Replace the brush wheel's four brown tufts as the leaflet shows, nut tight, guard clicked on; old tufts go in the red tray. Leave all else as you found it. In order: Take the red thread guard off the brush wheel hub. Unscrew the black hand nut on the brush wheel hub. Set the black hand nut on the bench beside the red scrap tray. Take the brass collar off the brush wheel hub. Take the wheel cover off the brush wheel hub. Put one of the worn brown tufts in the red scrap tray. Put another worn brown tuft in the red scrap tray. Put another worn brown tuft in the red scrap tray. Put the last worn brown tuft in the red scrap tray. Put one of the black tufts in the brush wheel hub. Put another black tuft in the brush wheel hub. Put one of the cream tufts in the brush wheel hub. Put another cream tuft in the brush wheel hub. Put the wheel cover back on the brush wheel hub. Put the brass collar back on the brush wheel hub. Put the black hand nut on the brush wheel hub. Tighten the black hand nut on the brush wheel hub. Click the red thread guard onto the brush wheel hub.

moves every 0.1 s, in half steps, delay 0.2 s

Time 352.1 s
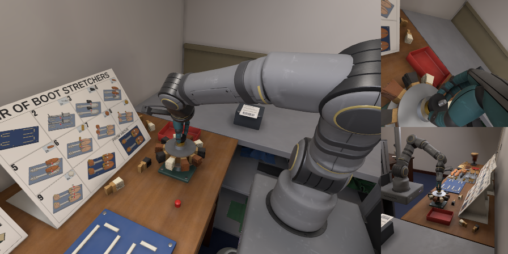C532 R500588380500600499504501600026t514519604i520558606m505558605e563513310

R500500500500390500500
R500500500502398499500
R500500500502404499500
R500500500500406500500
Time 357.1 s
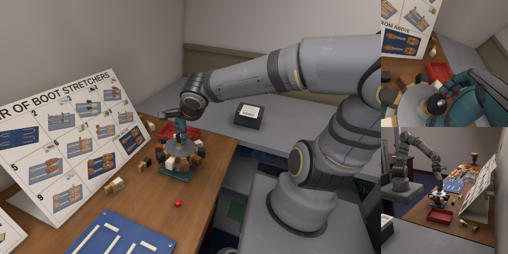C532 R500587380500600500502500600042t512512605i520567606m505567605e559516308

R501502502500628500500
R501502502498626501500t501502500i500499500
R501502502498600501500t501506500i500494500m501495500
R501500502497560499500
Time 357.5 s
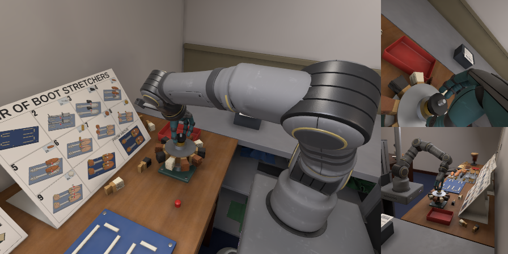C532 R500587380499600501574500567042t512512604i520567606m505567605e537528309

R503498501499524498500t500505500i500494499m500495500
Rt500504500i500493499m500495500
Rt500499500i500494500m500495500
Ri500501500m500495500
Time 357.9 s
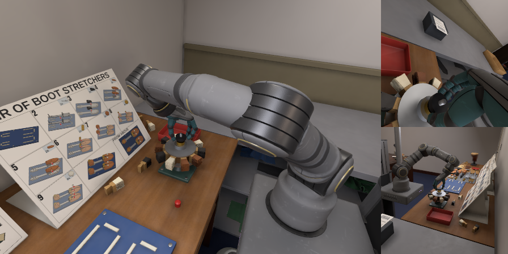C532 R500587380500600500593500536031t513517605i520560605m505561605e531532312

Ri500501500m500495500
Rt500502500i500498500m500499500
Rt500508499i499494499m500497499
R499500503t500511498i499493499m500496498
Rt500509498i499495499
R499500503t501509498i499494499m500495498
Rt502511498i499493498
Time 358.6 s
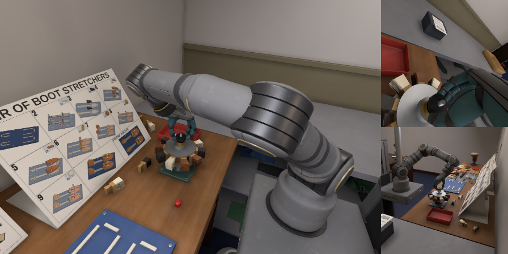C532 R500587380500600500593500536026t512518604i520557605m505557605e531532312

hold
Rt502512498m499494498
R499500503t502514497i499492498m499493497
R499500503498490501500t502516496i499491498
R499500503498452501500e537472479
R499500503501410502500
R501498502501380502500
R499498503500372500500
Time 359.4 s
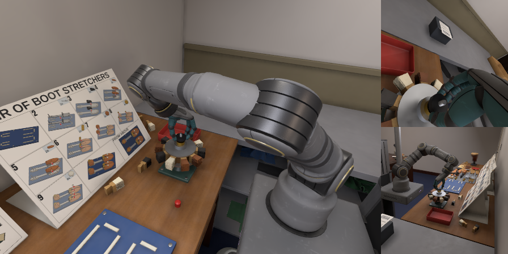C532 R500587380500600500581500559025t512519604i520557606m505556605e537528309

R499498503500370500500
R499498503502370499500
R498498501500372500500
R498500501500374500500
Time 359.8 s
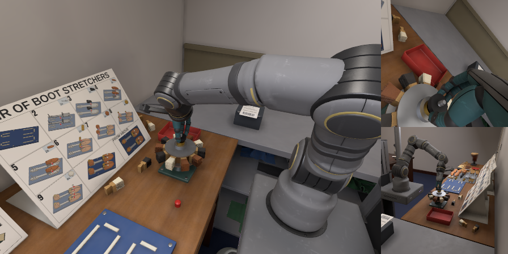C532 R500587380500600500512500599025t513519604i520557606m505556605e558516308

R497500499500382500500
R499500498500390500500
R499500498500400500500
R500500500500404500500t500514497i499489497
